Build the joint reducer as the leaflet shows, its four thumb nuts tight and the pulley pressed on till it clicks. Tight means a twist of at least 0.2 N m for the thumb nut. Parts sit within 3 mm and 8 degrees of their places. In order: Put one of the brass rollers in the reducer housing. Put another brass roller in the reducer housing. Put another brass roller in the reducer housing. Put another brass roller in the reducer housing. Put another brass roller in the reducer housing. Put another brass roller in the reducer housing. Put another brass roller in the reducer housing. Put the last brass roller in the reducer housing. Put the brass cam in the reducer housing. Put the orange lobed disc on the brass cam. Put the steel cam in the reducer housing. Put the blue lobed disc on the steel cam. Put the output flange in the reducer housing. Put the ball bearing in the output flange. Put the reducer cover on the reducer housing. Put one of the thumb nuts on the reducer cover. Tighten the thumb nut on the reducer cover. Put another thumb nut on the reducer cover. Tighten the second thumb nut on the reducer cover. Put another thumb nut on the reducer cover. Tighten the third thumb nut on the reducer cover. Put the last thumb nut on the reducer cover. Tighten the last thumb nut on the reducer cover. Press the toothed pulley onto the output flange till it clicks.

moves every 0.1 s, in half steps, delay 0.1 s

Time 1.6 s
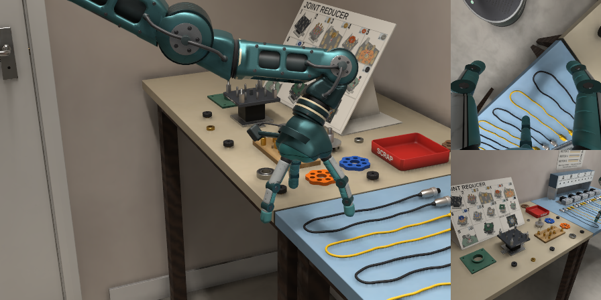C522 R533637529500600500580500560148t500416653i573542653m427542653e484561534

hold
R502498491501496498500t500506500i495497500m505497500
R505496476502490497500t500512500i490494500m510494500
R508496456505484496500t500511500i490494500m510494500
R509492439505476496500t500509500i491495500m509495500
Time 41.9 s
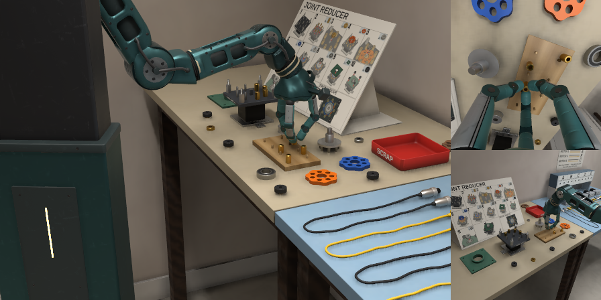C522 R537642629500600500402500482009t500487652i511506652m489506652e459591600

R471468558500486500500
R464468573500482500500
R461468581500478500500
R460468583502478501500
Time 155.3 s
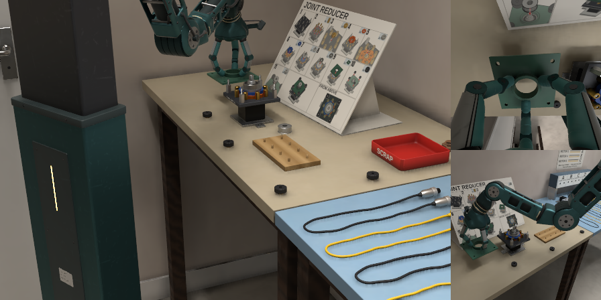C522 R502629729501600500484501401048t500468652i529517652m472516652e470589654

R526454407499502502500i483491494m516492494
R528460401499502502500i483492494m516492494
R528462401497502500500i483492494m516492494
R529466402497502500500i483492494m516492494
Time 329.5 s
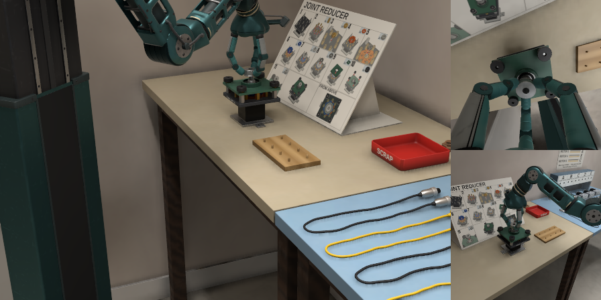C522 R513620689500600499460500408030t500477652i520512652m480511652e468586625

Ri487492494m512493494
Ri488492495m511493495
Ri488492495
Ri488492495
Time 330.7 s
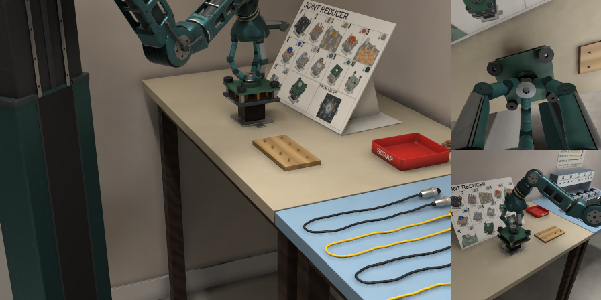C522 R513623689500600499460500408029t500478652i520511652m480511652e467587624

R498514499t500520490i476485485m524486485
R498518499t500522489i473483483m527484484
R498522499t500524487i471482480m529483481
R498524499i471482480
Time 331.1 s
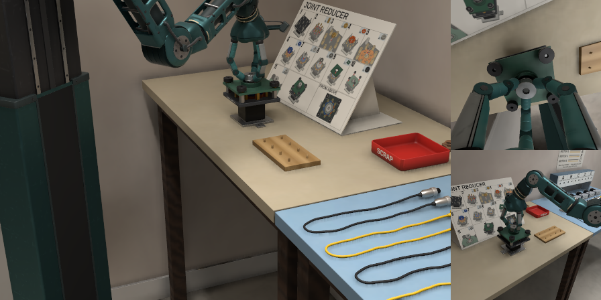C522 R513623689501600500460501408028t500478652i520511652m481511652e467587624

R498528499i471482481
R498528499
hold
hold
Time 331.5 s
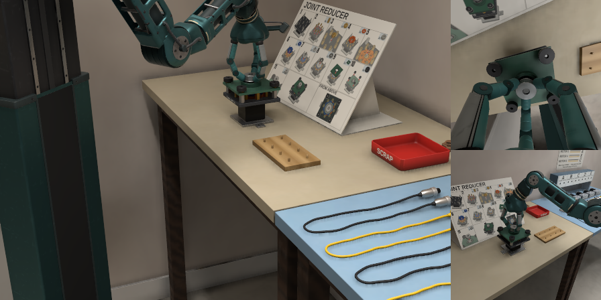C522 R513624689501600501460501408028t500478651i520511652m481511651e467587624

R498520499
R498514499
R498508499
R498502499
R498496499
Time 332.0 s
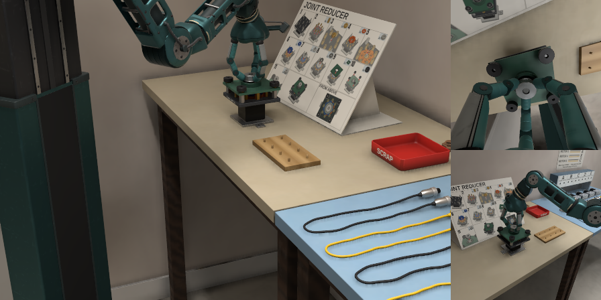C522 R513623688501600500460500408028t500478651i520511652m481511651e467587624

R498490499
Rt500518492i476486486m523487487
Rt500519491i475486485m524486486
Rt500522489i472484482m527485483
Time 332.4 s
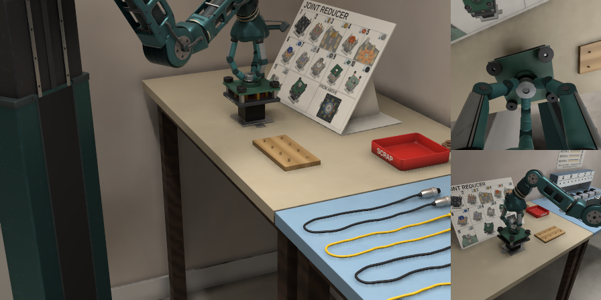C522 R513623688500600499460499408029t500478652i520511652m480511652e467587624

Rt500524487i470483480m529483480
hold
R500496500
R500498500t500524488
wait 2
Rt500513495i484491492m516491492
Rt500500499i499500500m501500500
R500496500t500499500i501500500m499500500
R498496499t500499500i501501500m499501500
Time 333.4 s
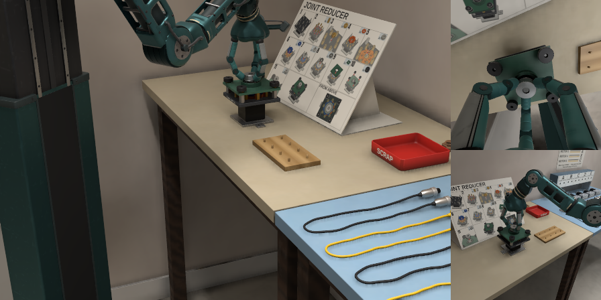C522 R513623688500600499460500408031t500476652i521512653m479512652e467587624

R498496499t500499499i501501499m499501499
R498496499t500498499i501501499m498501499
R500490500t500493500i506504500m494503500
R500484500
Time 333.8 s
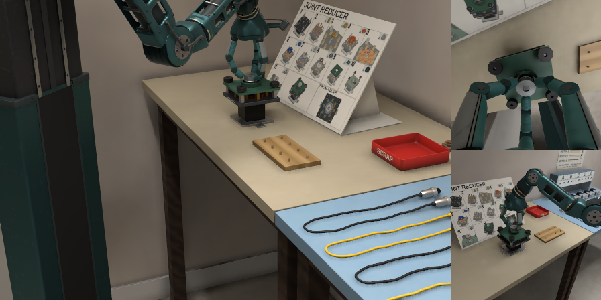C522 R513621688500600499460499408036t500474651i523513652m477513652e467587624

R500478500500498500500
R498474496m498501500
R488468483500496500500
R476462469500496500500
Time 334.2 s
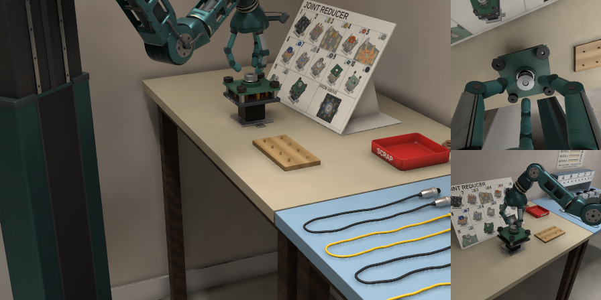C522 R513616688500600499461500408047t500468652i528516653m473516652e468586625

R462458451500494500500
R453454436499492502500
R448454430499492502500
R448454430499492502500
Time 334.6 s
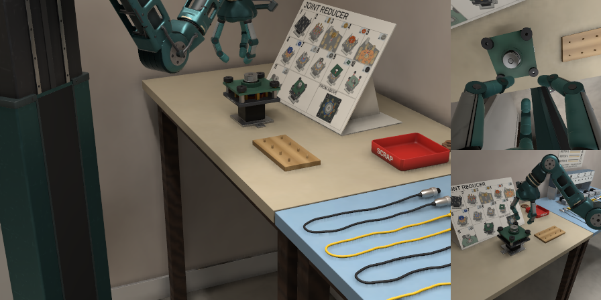C522 R504606676501600500466500406048t500468652i528516653m472516652e465589621

R451458435499492502500
R460468444499494502500
R472488461498494503500
R481506478
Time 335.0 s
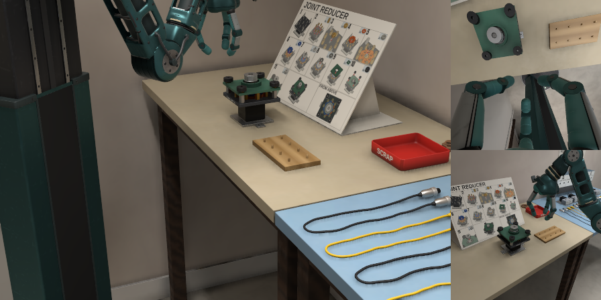C522 R494598663501600501471501404048t500468652i528516653m472516652e462592615

R492508491497498500500
hold
hold
hold
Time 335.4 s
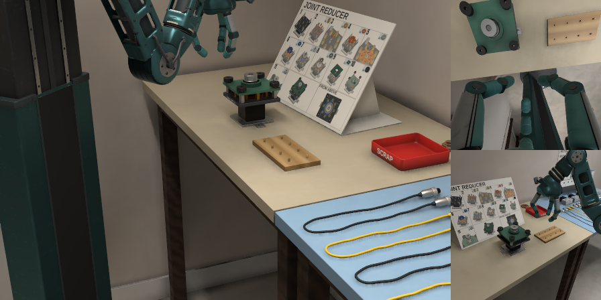C522 R493600661501600499473500404048t500468652i528516653m472516652e460593614

hold
hold
hold
hold
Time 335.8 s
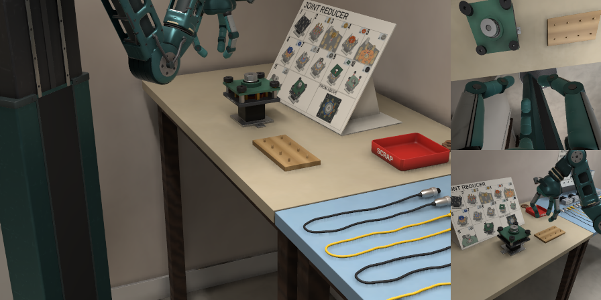C522 R493600661501600499473499404048t500468652i528516653m472516652e460593614

hold
hold
hold
hold
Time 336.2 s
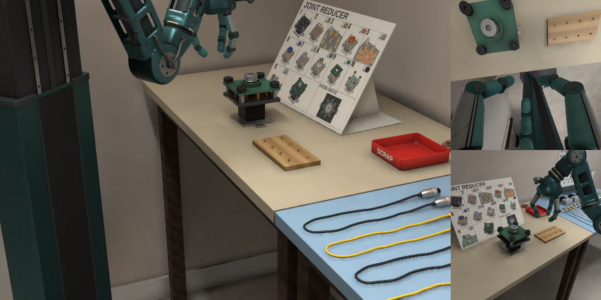C522 R493600661500600499473499404048t500468652i528516653m472516652e460593614

done
